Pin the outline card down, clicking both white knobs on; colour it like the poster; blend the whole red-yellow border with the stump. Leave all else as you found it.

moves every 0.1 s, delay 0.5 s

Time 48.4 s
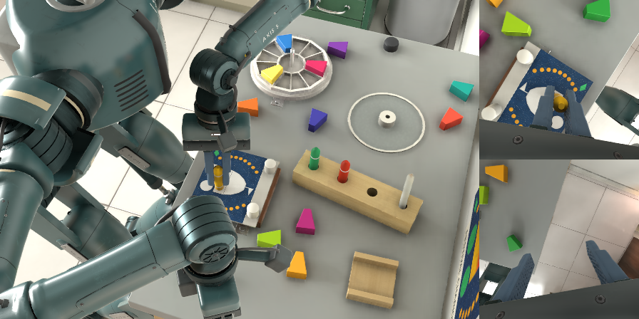C554 R492716348505600501521500402072e420682325 L490741415500595468400500500015e536680491

L507502518
L505502518
L499502513e500497509
L492502505
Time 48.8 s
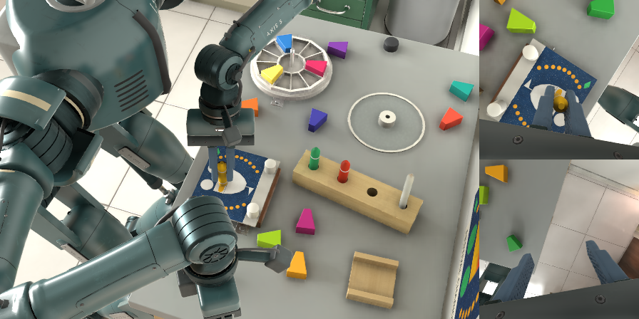C554 R492716348505600501521500402072e420682325 L492741419500594467400500500015e537680495

L490502493
L492502484
L494502480
L494502480
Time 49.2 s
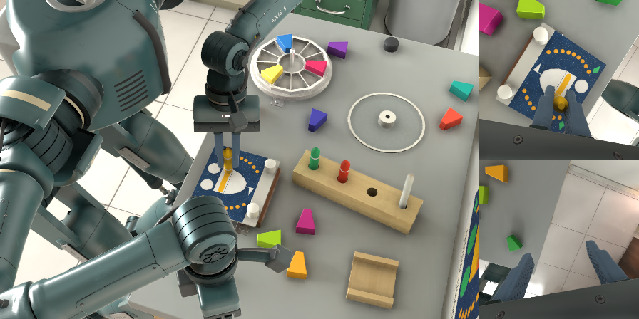C554 R492716348505600501521500402072e420682325 L494741426500594467400500499015e538680504

L494502482
L495502485
L497502490
hold
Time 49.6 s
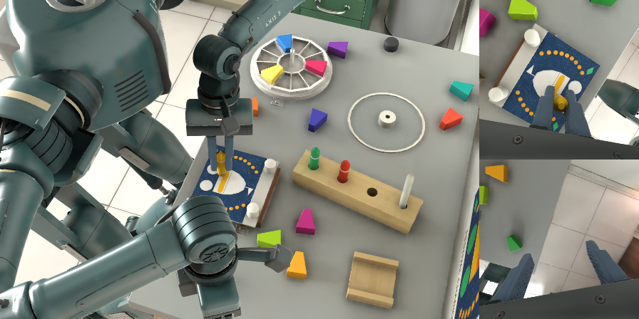C554 R492716348505600501521500402072e420682325 L491741421500595468400500500015e537679497

hold
hold
L498502500
L496502502
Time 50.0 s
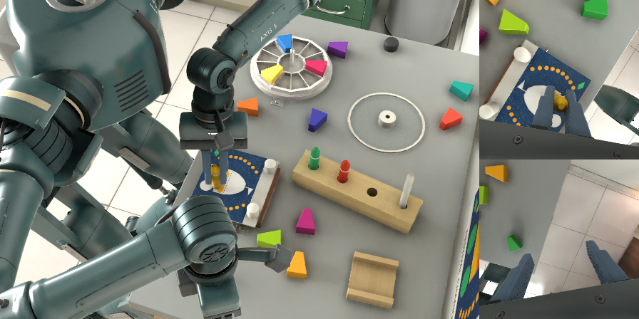C554 R492716348505600501521500402072e420682325 L489741415500595468400500500015e536680490

L499502510
L505502518
L508502520
L507502520
L506502519e502496519
L506502519e502496520
